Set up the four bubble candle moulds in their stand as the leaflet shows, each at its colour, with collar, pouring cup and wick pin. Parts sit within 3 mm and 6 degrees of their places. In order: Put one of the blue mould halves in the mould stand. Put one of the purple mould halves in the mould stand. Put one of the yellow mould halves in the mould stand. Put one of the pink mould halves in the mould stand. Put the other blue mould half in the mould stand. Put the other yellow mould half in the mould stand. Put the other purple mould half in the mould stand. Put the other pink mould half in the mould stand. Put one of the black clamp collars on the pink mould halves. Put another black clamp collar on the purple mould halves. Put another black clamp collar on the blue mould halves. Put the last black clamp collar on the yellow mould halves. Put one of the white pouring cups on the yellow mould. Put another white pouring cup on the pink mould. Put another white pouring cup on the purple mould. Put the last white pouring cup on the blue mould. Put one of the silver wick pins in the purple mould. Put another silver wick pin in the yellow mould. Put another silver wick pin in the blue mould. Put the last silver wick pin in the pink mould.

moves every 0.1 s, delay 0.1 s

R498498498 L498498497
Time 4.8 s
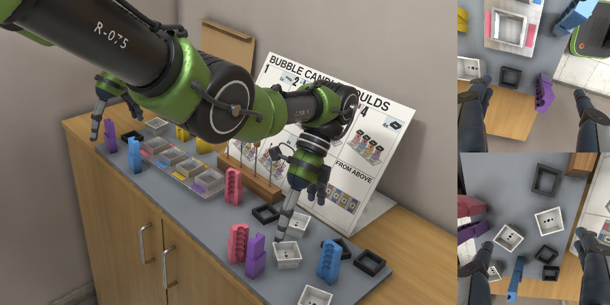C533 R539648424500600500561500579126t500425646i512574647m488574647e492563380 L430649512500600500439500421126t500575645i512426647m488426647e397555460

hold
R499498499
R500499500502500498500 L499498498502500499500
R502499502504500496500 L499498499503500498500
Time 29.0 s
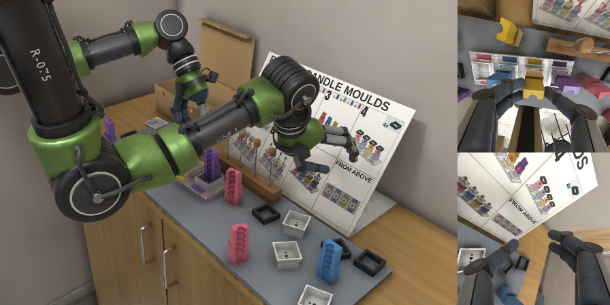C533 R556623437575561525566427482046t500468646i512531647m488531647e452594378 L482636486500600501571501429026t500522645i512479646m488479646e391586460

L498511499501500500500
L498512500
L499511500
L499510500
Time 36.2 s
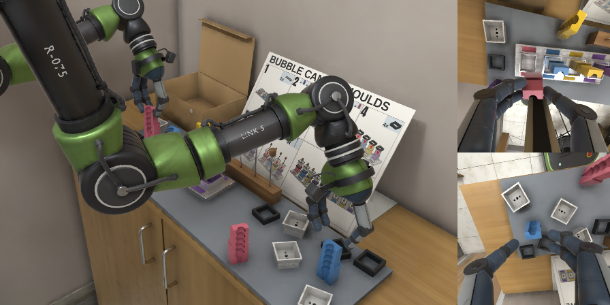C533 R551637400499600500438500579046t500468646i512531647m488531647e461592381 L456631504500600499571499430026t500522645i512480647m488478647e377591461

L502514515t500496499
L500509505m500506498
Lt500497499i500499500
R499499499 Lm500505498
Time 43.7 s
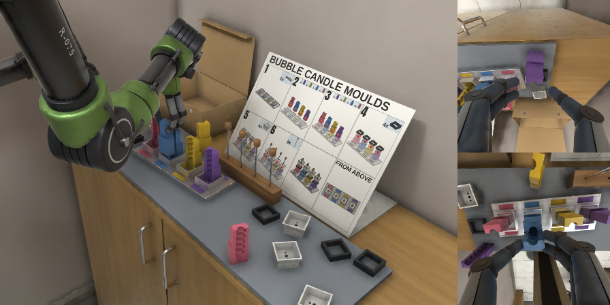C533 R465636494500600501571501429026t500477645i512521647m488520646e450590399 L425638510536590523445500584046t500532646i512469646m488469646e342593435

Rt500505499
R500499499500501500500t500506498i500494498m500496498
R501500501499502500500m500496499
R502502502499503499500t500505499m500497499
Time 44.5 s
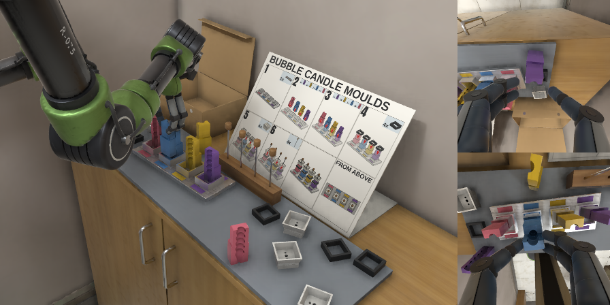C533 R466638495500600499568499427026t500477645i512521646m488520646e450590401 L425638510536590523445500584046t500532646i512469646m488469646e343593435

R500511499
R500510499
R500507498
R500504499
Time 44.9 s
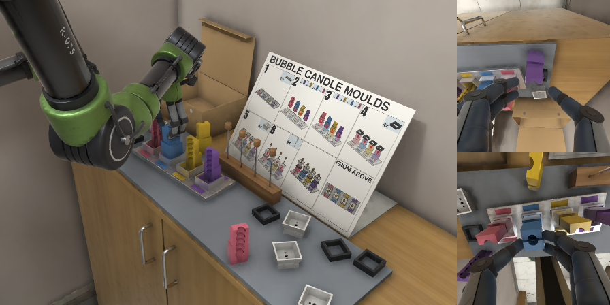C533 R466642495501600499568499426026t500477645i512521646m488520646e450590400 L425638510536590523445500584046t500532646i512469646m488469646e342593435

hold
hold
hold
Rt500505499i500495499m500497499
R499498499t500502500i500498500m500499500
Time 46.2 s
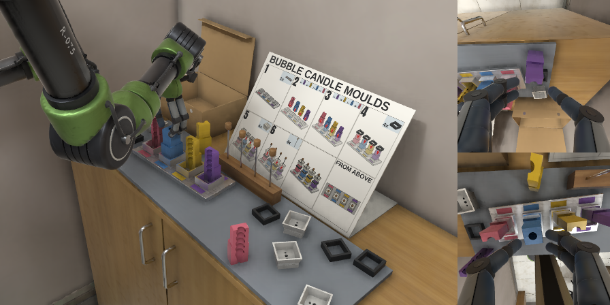C533 R466638495501600500569499428038t500472645i512527647m488527647e450590401 L425638510536590523445500584046t500532646i512469646m488469646e342593435

R519493514506466496500
R526493519510454494500
R532491522519449489500
R533491523525449486500
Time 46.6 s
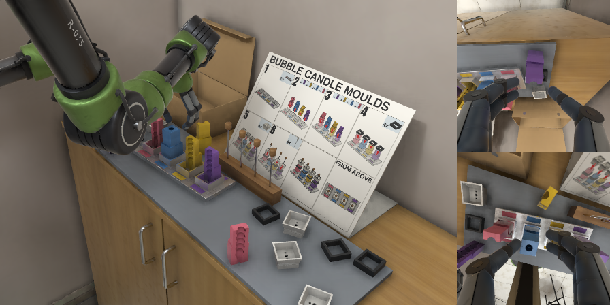C533 R473636500505599509592499461039t500471645i512527647m488527647e454587407 L425638510536590523445500584046t500532646i512469646m488469646e343593435

R531491520521450489500
R526494518509452493500
R520500515497458499500
R515508513488466504500
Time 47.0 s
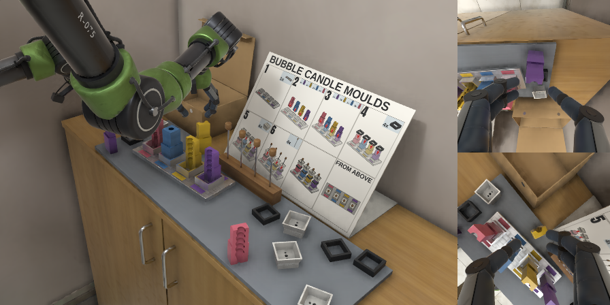C533 R484634507504595532598490517039t500471645i512527647m488527647e460583413 L425638509536590524445500584046t500532646i512469646m488469646e342593435

R510510509487476505500
R506507505491485504500
hold
R500500498498497501500 L499499497500500500500
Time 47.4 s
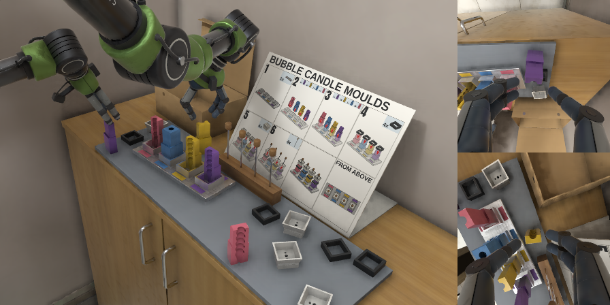C533 R487637511492598519590499544039t500471645i512527647m488527647e469569430 L425639510535591523445500584046t500532646i512469646m488469646e342593435

R499499497
L500499498
hold
hold
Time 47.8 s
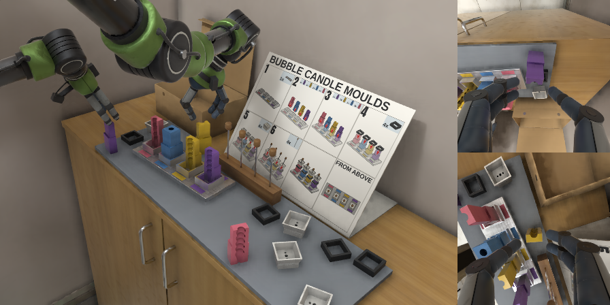C533 R487637510491598518589500545039t500471645i512527647m488527647e470566432 L425638509535591523445500584046t500532646i512469646m488469646e342593435

hold
R500501499501500500500
R499503498
R499509498
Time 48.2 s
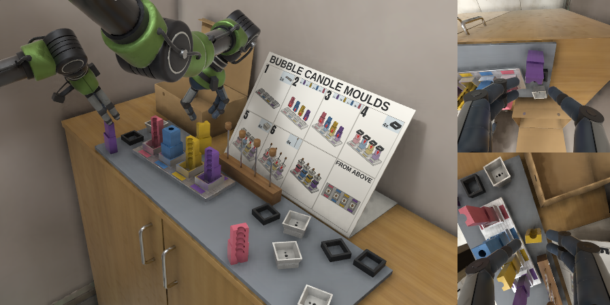C533 R487638510491598518589500545039t500471645i512527647m488527647e470566432 L425639510535591523445500584046t500532646i512469646m488469646e343593435

R499515498
R500519499
R500519499
R500515499
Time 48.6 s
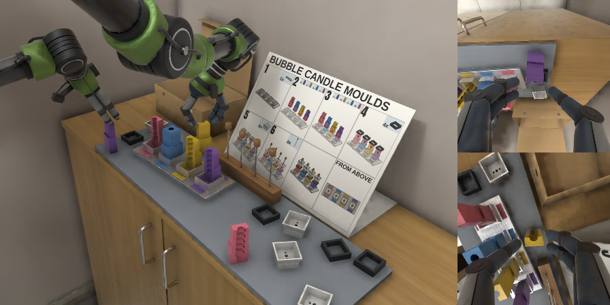C533 R487643510491598518589500545039t500471645i512527647m488527647e471565433 L425638510535591523445500584046t500532646i512469646m488469646e343593435

R499510499
L499499499
hold
hold
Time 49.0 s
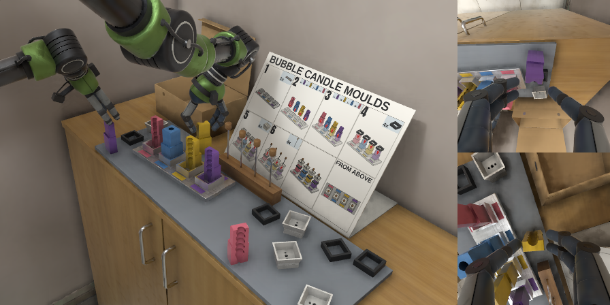C533 R487647510491598519589500545039t500471645i512527647m488527647e472563435 L425638510535591523445500584046t500532646i512469646m488469646e342593435

hold
Rt500504500i500495500m500496500
R500499498t500505500i500494500m500495500
Rm500495500
Rt500501500i500499500m500499500
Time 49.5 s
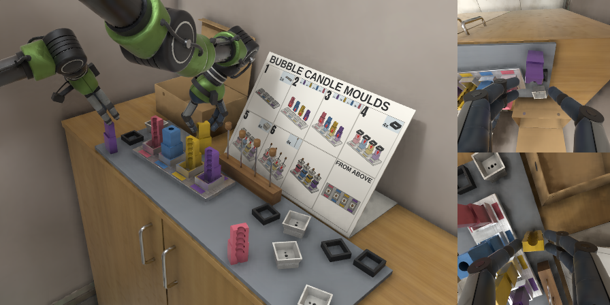C533 R487647510491598519589500545032t500475645i512523647m488524647e472563435 L425638510535591523445500584046t500532646i512469646m488469646e342593435

Rt500507498i500494498m500495498
Rt500513496i500490497m500490497
R499498499t500518494i500486496m500486496
R499495499502501499500t500515494i500488496
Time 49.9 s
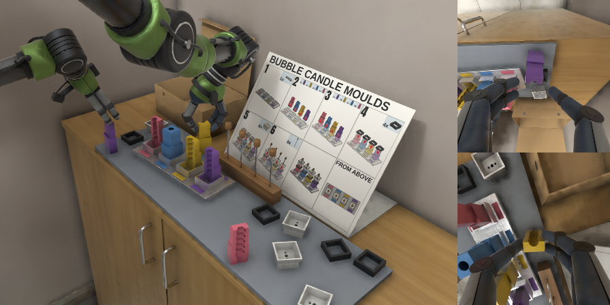C533 R487647510491598519589500545025t500478645i512520646m488522646e472563435 L425638510535591523445500584046t500532646i512469646m488469646e342593435

R499490498505501498500t500512496i500494498
R498485496510504496500t500505499i500503501m500491498
R496481493514508494500t500503500i500505502m500492498
R495478491517510493500t500502500i500505502
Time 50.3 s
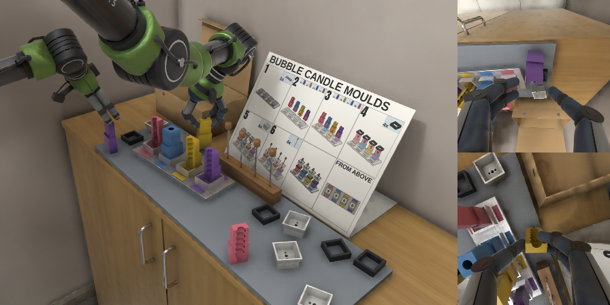C533 R487643510495597525590494542021t500480644i512514645m488524647e469569429 L425638510535591523445500584046t500532646i512469646m488469646e342593435

R494477490519511493500m500493498
R491472487522519495500t500502500
R486465481526529499500t500501500
R481458472526538506500i500502501m500495499
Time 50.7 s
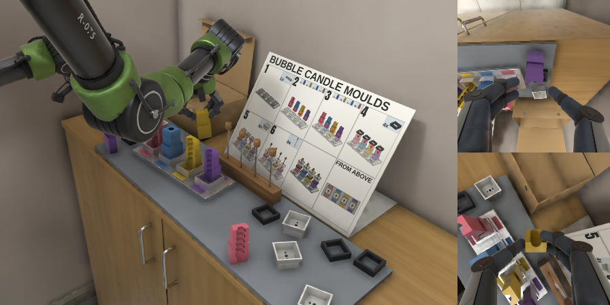C533 R485635508508588546595479523024t500479645i512518646m488523647e460583412 L425638510535591523445500584046t500532646i512469646m488469646e342593435

R476454464522543515500t500501500
R473457455511543523500t500500499i500502500m500496499
R472467448492537527500i500502500
R479486449478532526500t500500499m500497499
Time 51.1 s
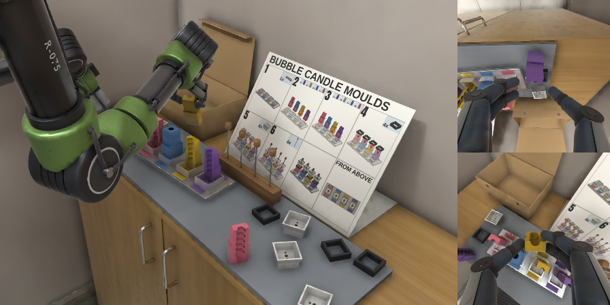C533 R478621496520580556596495473026t500478645i512519647m488523647e447593386 L425638510536591523445500584046t500532646i512469646m488469646e343593435

R492511459469531521500t500502500i500498499m500495499
R505532472471531514500t500506499i500495498m500493498
R512545485479528508500t500511497i500492497m500490497
R512544493489521503500t500512497i500493498m500490497
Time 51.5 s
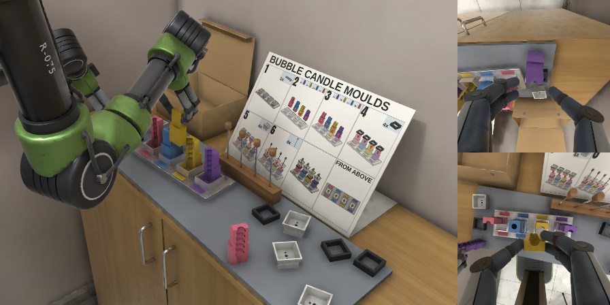C533 R475625482513596523580503440025t500478645i512518646m488522647e446594383 L425638510535591523445500584046t500532646i512469646m488469646e343593435

R507533496496512500500t500509497i500496499
R503519498499506499500t500506498i500500501m500491498
R500508498t500503499i500503501m500493498
Rt500502500i500504502m500494499
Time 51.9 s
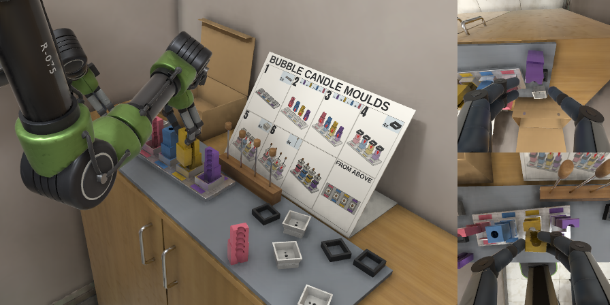C533 R477636481515598514570500429022t500480645i512514645m488523647e445594383 L425638510535591523445500584046t500532646i512469646m488469646e343593435

Rt500501500i500504501m500495498
Rt500500501m500495499
Ri500502500m500496499
Rt500500499m500497499
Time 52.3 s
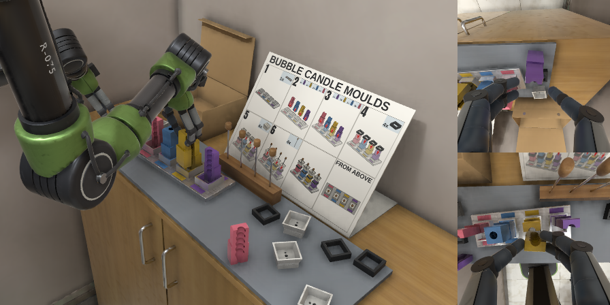C533 R478636481515598514570500429025t500478646i512518646m488523647e445594383 L425638510535591523445500584046t500532646i512469646m488469646e343593435

R500495497501501500500t500501499
R502490494500503500500i500501500
R508488484500510500500t500503499i500499500m500496499
R515489472499517500500t500506498i500497499m500494498
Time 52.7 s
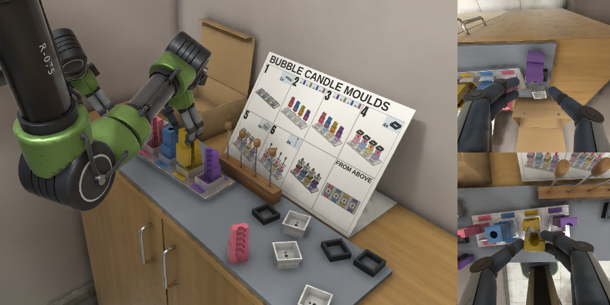C533 R478634480515598514569500427026t500477645i512519646m488522646e445594382 L425638510535591523445500584046t500532646i512469646m488469646e343593435

R523495457499526499500t500508498i500495499m500492498
R530500445499534499500
R534505438498539499500
R536506435498541499500t500505499i500499500m500493498
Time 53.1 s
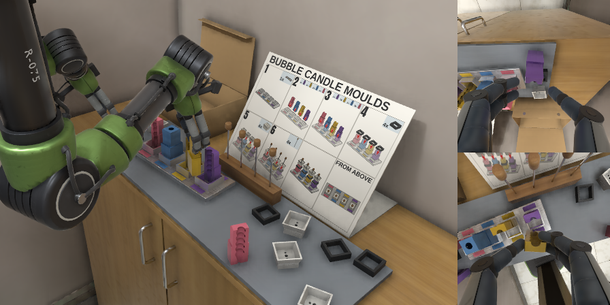C533 R486633465519598508543499410023t500479645i512515645m488522647e441595373 L425638510535591523445500584046t500532646i512469646m488469646e343593435

R535507436498541499500t500503499i500502500m500494498
R533508440498538499500t500501500i500503501m500495499
R527513451498531499500m500496499
R520519464498523499500t500501500
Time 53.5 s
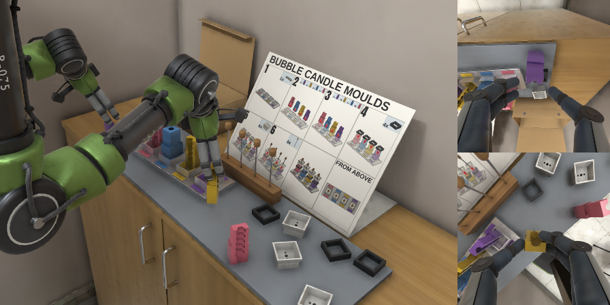C533 R497636444519598497498497400024t500478645i512517646m488523647e433594363 L425638510535591523445500584046t500532646i512469646m488469646e343593435

R512520478499514499500t500501500
R505518489499508499500i500501500
R502511495t500501500m500497499
Ri500502500
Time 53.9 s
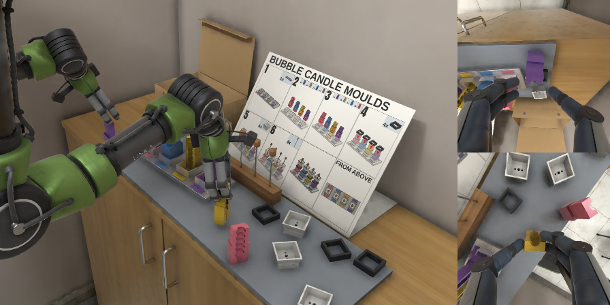C533 R501642436519598492481496402025t500478646i512518646m488523647e429593360 L425638510535591523445500584046t500532646i512469646m488469646e343593435

R499501499t500500499
hold
Rt500502499i500499500m500496499
Rt500505499i500497499m500495499
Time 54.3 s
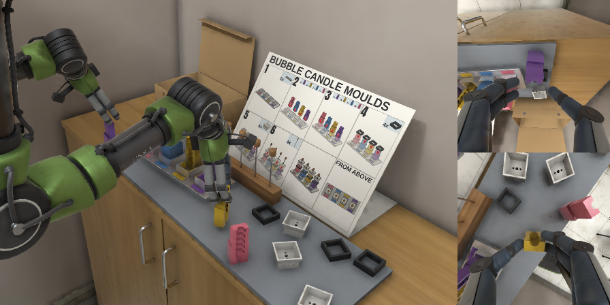C533 R501643436519598491481495402027t500476645i512519646m488522646e429593360 L425638510535591523445500584046t500532646i512469646m488469646e343593435

Rt500509498i500494498m500492498
R499501498501499499500t500511497i500493498m500490498
R499503498t500509498i500496499
R499506498t500506498i500499500m500492498
